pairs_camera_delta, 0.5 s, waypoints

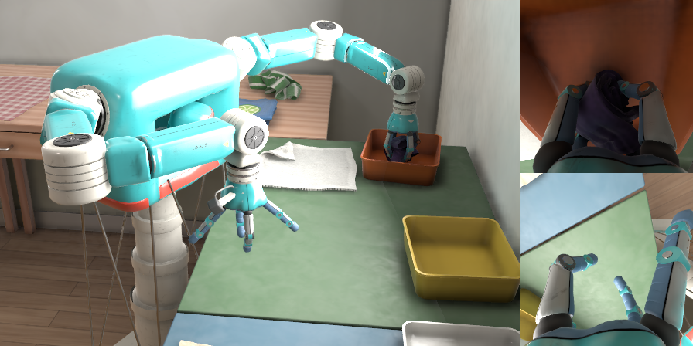R -29 122 1229, 0 91 42, -22 -41 89, 38, tips 0 -26 123, 96 0 109, 0 26 123, -96 0 108. L 385 -48 1813, 0 91 41, 93 -15 33, 31, tips 0 26 123, 19 0 123, 0 -18 123, -19 0 123. Base. Camera 1545, 0 -91 -42

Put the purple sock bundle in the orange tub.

R: position x=+0 y=+0 z=+0 rotation rx=+0.6 ry=+0.2 rz=-0.1 grip=-1 thumb thumb_x=+0 thumb_y=+0 thumb_z=+0 index index_x=+0 index_y=+0 index_z=+0 middle middle_x=+0 middle_y=-1 middle_z=+0 ring ring_x=+0 ring_y=+0 ring_z=+0 | L: position x=+0 y=+8 z=+3 rotation rx=+0.0 ry=+0.0 rz=-0.2 grip=-2 thumb thumb_x=+0 thumb_y=+0 thumb_z=+0 index index_x=+0 index_y=+0 index_z=+0 middle middle_x=+0 middle_y=+0 middle_z=+0 ring ring_x=+1 ring_y=+0 ring_z=-1 | base forward=+0 left=+0 turn_left=-0.1
